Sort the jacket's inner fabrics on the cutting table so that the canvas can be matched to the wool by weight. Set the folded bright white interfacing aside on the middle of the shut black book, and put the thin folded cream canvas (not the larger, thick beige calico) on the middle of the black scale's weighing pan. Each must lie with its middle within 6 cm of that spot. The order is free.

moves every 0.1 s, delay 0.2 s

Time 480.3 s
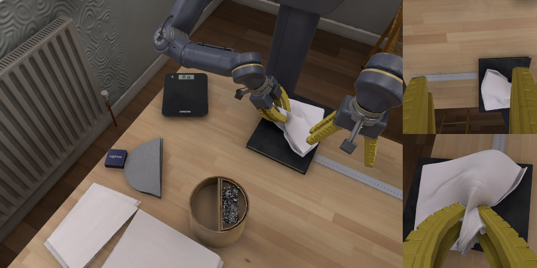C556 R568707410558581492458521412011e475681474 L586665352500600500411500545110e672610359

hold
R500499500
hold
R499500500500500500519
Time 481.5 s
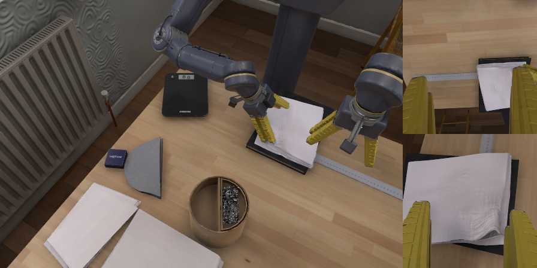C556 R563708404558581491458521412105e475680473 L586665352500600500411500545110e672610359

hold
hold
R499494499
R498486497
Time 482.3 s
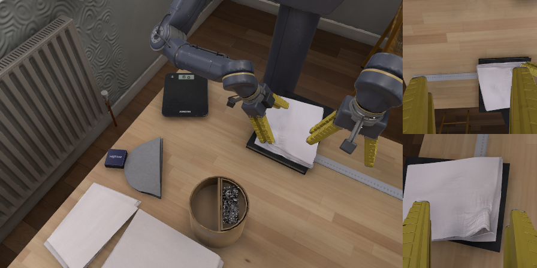C556 R562704400558581491458521412106e473676469 L586665352500600500411500545110e672610359

R457482483499514501500
R450497484498517501500
R447506486498519501500
R446508486498519501500e484505529
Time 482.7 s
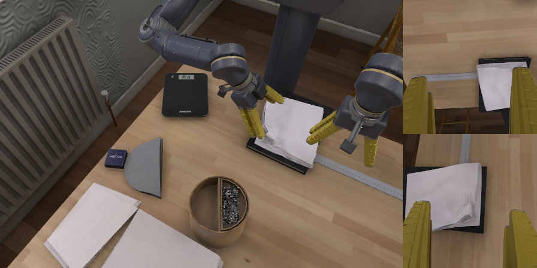C556 R550689393555582484447519418101e465667466 L586665352500600500411500545110e672610360

R446509486498519501500e487506528
R446508485497519502500e489504525
R446508485498519502500
R445508485498519502500
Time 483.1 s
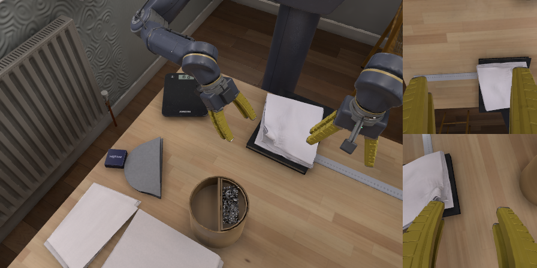C556 R527691387547582467426517435075e458668478 L586665352500600500411500545110e672610360

R445508486498519502500
R446508486497520502500
R446507485497520502500
R446508486498519502500e499504510
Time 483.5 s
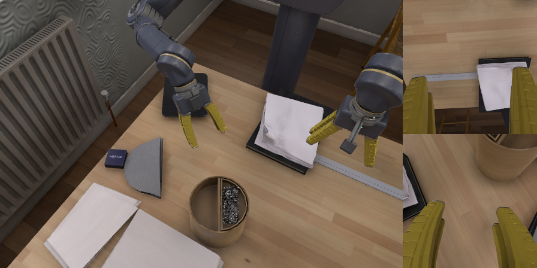C556 R504695381535582454411513457075e453668486 L586665352500600500411500545110e672610360

R445508486498519502500
R446508486498520502500
R446508486498520502500
R446508486498519502500
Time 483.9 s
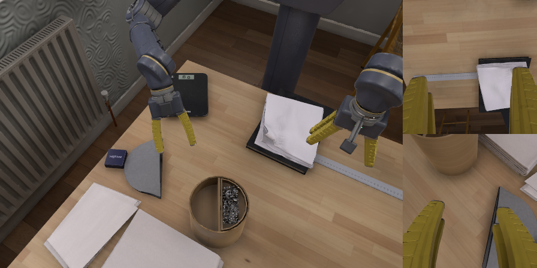C556 R481698375519581444402510483075e452669491 L586665352500600500411500545110e672610360

R446508486498519502500
R446507485497520502500
R446508485498520502500
R446507486498519502500
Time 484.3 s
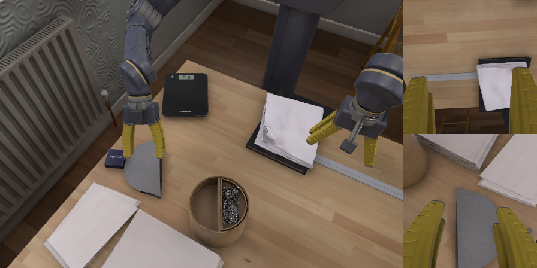C556 R458701369501579439401508510075e452668490 L586665352500600500411500545110e672610359

R450506487498518502500
R455506488498517502500
R468505491498513502500
R480503494499508501500
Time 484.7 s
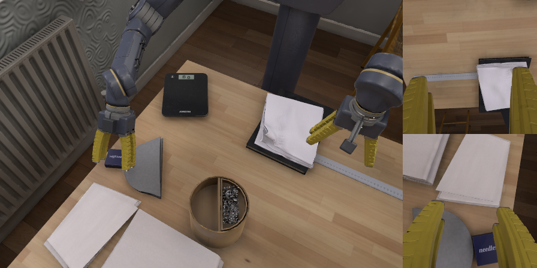C556 R435704364483578440407507536075e454668485 L586665352500600500411500545110e672610359

R491501497
hold
hold
hold
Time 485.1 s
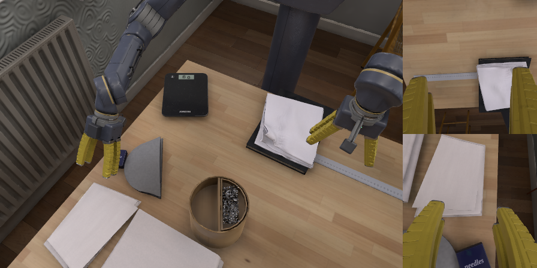C556 R425706361474577441412507548075e456667481 L586665352500600500411500545110e672610359

hold
hold
Re497497501
Re491490502
Re485483503
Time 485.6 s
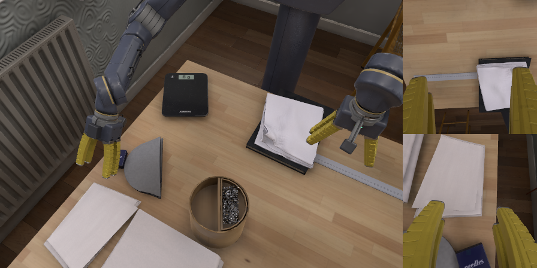C556 R425706361474577441412507548075e456667481 L586665352500600500411500545110e672610359

Re484480502
R500500500500500500500e484480502
Re486479501
Re486479500
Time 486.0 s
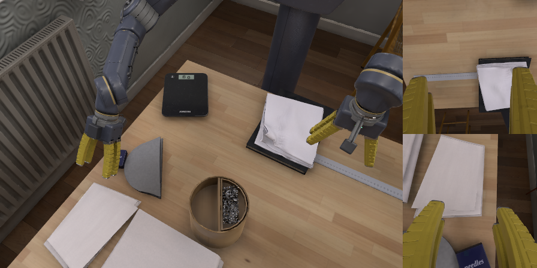C556 R425706361473576441413507548075e451661482 L586665352500600500411500545110e672610359

Re487479499
Re489480499
hold
hold
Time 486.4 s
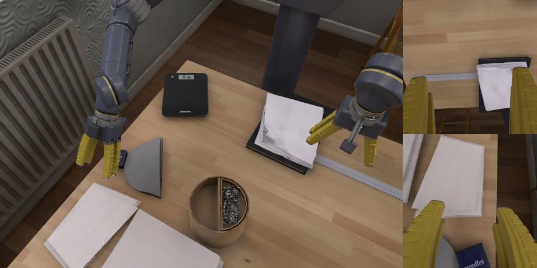C556 R425706361473576441413507548075e445653482 L586665352500600500411500545110e672610359

R500500500
hold
hold
R498503496
R495507491
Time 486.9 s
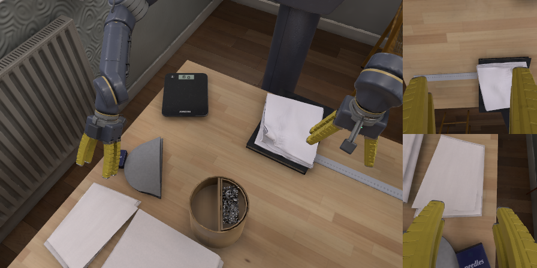C556 R425706361474576441413507548075e444650482 L586665352500600500411500545110e672610359

R491513483
R488518476
R486522471
R485523471
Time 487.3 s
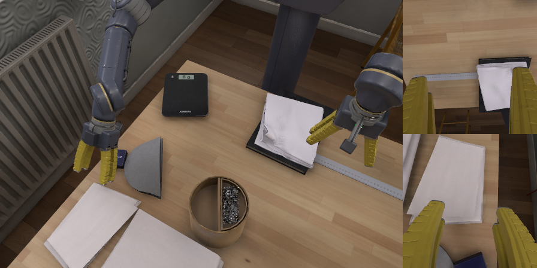C556 R422710356474577441412507548075e446650477 L586665352500600500411500545110e672610359

R488521477500501501500
R492518485
R496517492
R497516496
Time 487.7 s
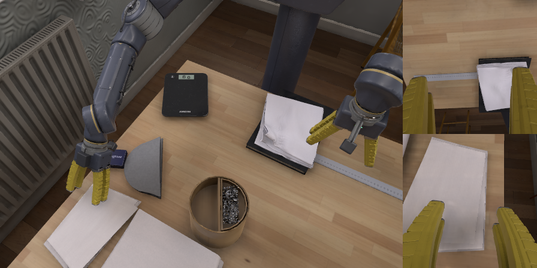C556 R417719345474577441413507548075e457650461 L586665352500600500411500545110e672610359

R498514497
R499511498
R500507499
hold
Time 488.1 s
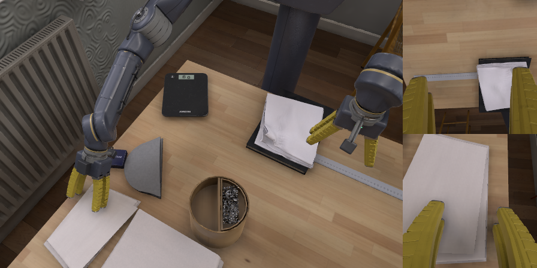C556 R416724343473576441413507548075e464651453 L586665352500600500411500545110e672610359

hold
R500506500500500500482
R500505500500500500465
R503504498
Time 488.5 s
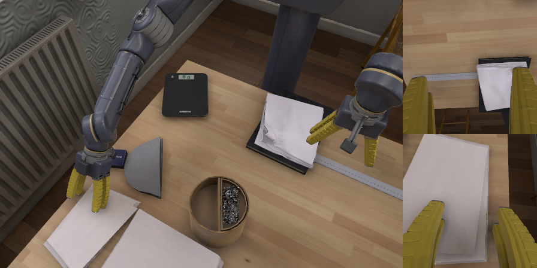C556 R416725343473576441413507548075e465651452 L586665352500600500411500545110e672610359

R507504496499500499460
R510504495499500498460
R510504495499500498490
R510504494499500499490
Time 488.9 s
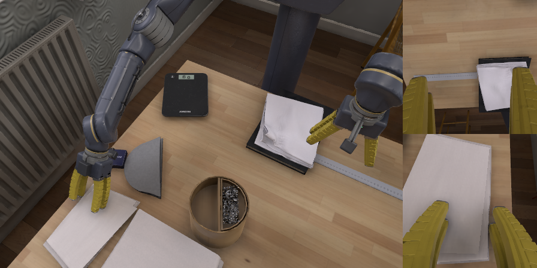C556 R417724342474576441413508549059e465651452 L586665352500600500411500545110e672610359

R510505494499500498490
R511505493498500497490
R512506492497500496490
R509506494498500496490
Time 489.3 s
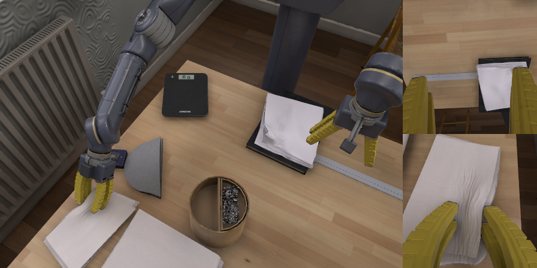C556 R420724340476576440413511549042e467651451 L586665352500600500411500545110e672610359

R507506496499500497490
R505505498499500498490
R505505499499500499490
R503506499499499499490
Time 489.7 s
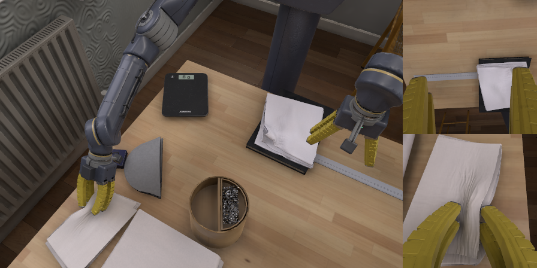C556 R422724339478576439414514549033e469651449 L586665352500600500411500545110e672610359

R503506499499499499490
R505505499499500499490
R505505500499500499490
R503506500499500499490
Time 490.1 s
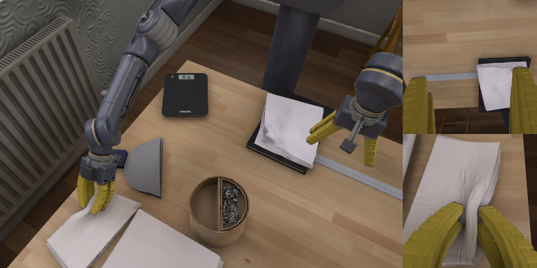C556 R422724339478576439414514548022e469651449 L586665352500600500411500545110e672610359

R503506500500500499490
R503506500500500499490
R503506500499500499490
hold
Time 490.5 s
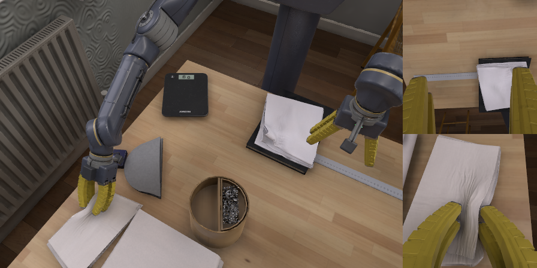C556 R422724338478576439414514549027e469651449 L586665352500600500411500545110e672610359

R504506500500499498490
R504505500500499499490
R504505500500500499490
R503506500500500499491
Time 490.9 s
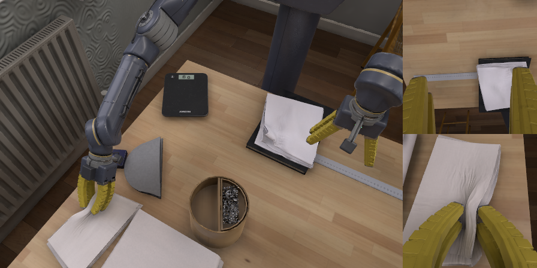C556 R422724338478576438413514548020e469651449 L586665352500600500411500545110e672610359

R503505500500500499492
R503505500500500500493
R502505501500500500494
R502505501500500500494
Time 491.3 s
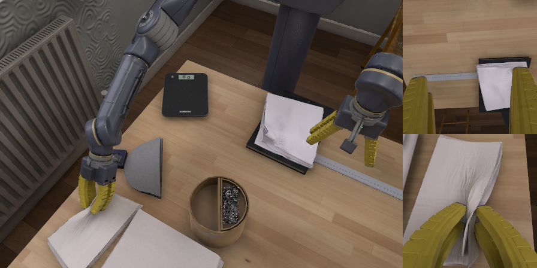C556 R422724338479576438414515548012e469651449 L586665352500600500411500545110e672610360

R501506501500500500494
R501506501500500500494
hold
R501506501501500501495
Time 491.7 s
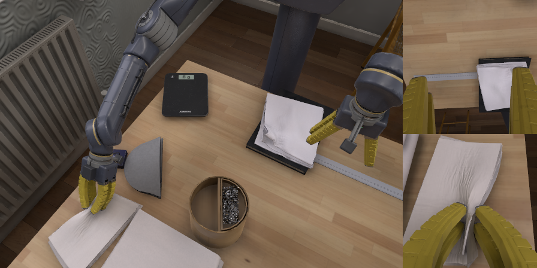C556 R422724338479575438414516548011e468651449 L586665352500600500411500545110e672610359

R502506500501500501495
R502505500501500500495
hold
hold
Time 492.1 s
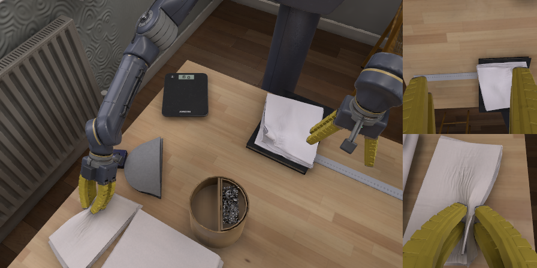C556 R422724338479575438414516548010e468651449 L586665352500600500411500545110e672610359

R501506500
hold
R502505501
R501500501
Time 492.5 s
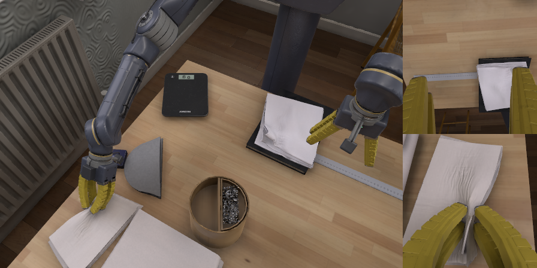C556 R422724338479576438414516548009e469651449 L586665352500600500411500545110e672610359

R501492500
R501477500e480492513
R500462501
R499450501
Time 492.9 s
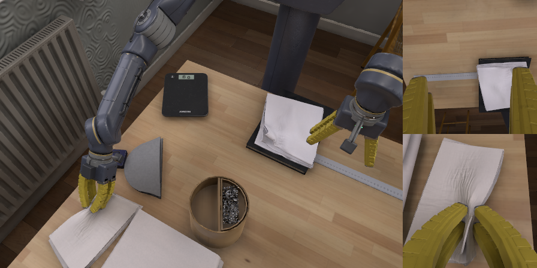C556 R423722338479576438414516548008e467651451 L586665352500600500411500545110e672610360

R500446501
R503444505
R507448512
R512458522
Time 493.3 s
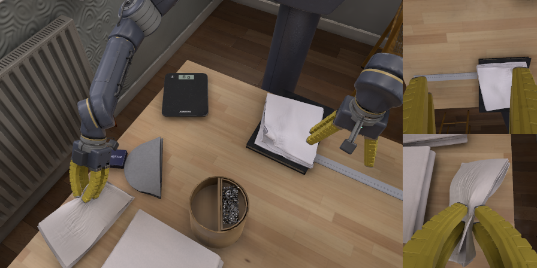C556 R423701339479576438414515548008e456645458 L586665352500600500411499545110e672610359

R516470529e473492535
R514482527
R510489519
R506496509
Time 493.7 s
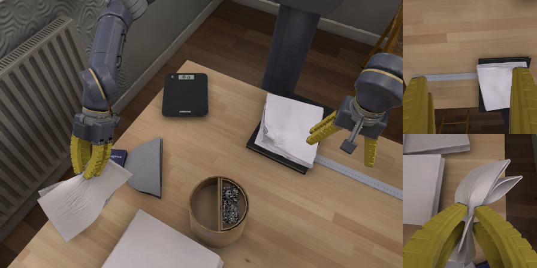C556 R428685348478575438414515549008e445640469 L586665352500600500411499545110e672610360

hold
hold
hold
R500499500
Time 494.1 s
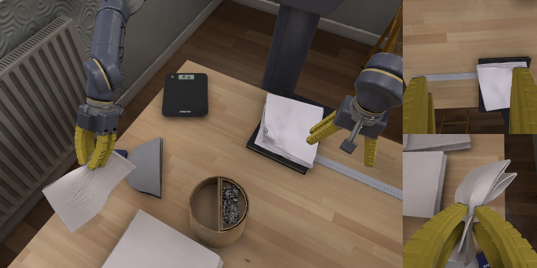C556 R430683352479576438414515548008e442639474 L586665352500600500411500545110e672610359

hold
hold
hold
hold
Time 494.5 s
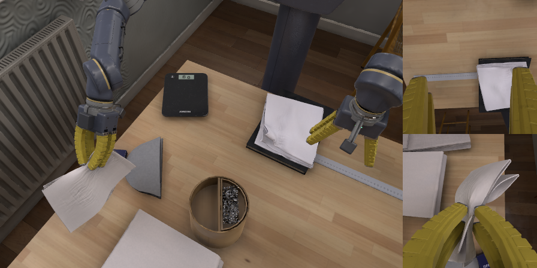C556 R430683352479576438414515548008e442639474 L586665352500600500411500545110e672610359

hold
hold
hold
hold
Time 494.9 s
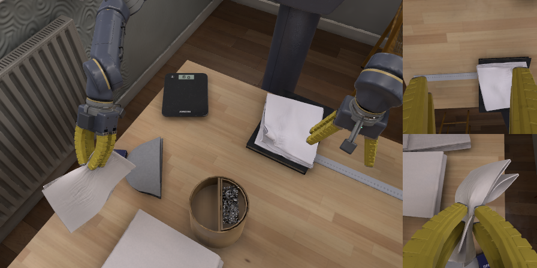C556 R430683352479576438414515548008e442639474 L586665352500600500411500545110e672610359

hold
hold
hold
hold
